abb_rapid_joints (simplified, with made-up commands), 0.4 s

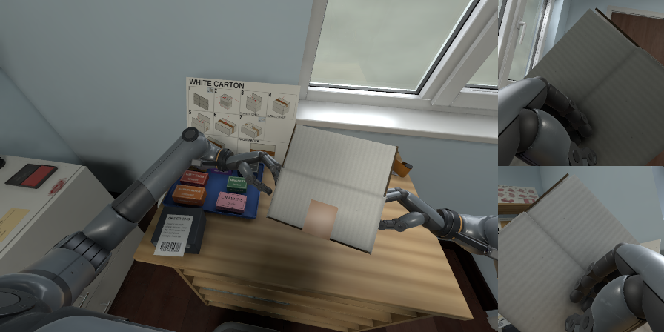R joints -12 34 18 113 126 -81 -24, 402 -220 193, -25 88 -40, 71 45 55, 12, tips 17 32 124, 25 62 125, 6 59 124, -14 62 121. L joints 22 34 -21 99 126 -71 -26, 451 6 193, -59 -71 -39, -48 69 -53, 12, tips 17 -32 124, 25 -62 125, 6 -60 125, -14 -62 121. Torso joints 717. Base. Camera 128 12 620, 66 11 -74, 16 -99 0
T_ROB_R: MoveAbsJ [-11.6,34.4,18.1,113.2,126.1,-81.2,-24.5], v10, fine, tool0;
T_ROB_R: g_MoveTo 12.3;
T_ROB_R: Set_thumb [16.7,32.0,123.7];
T_ROB_R: Set_index [24.9,62.1,124.8];
T_ROB_R: Set_middle [5.6,59.5,123.7];
T_ROB_R: Set_ring [-14.0,62.3,120.6];
T_ROB_L: MoveAbsJ [21.8,33.7,-20.7,98.8,125.9,-71.3,-25.9], v10, fine, tool0;
T_ROB_L: g_MoveTo 12.2;
T_ROB_L: Set_thumb [16.6,-32.3,123.8];
T_ROB_L: Set_index [24.8,-61.7,124.9];
T_ROB_L: Set_middle [5.6,-60.3,124.5];
T_ROB_L: Set_ring [-13.9,-61.7,121.2];
Set_torso [716.8];
Set_base [0.0,0.0,0.0];

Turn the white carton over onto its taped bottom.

T_ROB_R: MoveAbsJ [-9.2,33.6,17.5,111.9,121.3,-85.5,-43.8], v80, fine, tool0;
T_ROB_R: g_MoveTo 19.2;
T_ROB_R: Set_thumb [16.3,32.1,123.4];
T_ROB_R: Set_index [25.8,72.4,126.9];
T_ROB_R: Set_middle [5.6,62.9,125.3];
T_ROB_R: Set_ring [-14.2,62.3,120.7];
T_ROB_L: MoveAbsJ [24.6,31.2,-21.8,96.3,120.6,-75.5,-45.2], v80, fine, tool0;
T_ROB_L: g_MoveTo 19.1;
T_ROB_L: Set_thumb [16.7,-32.2,123.8];
T_ROB_L: Set_index [25.8,-72.4,127.4];
T_ROB_L: Set_middle [5.6,-63.3,125.8];
T_ROB_L: Set_ring [-14.2,-62.2,121.2];
Set_torso [716.0];
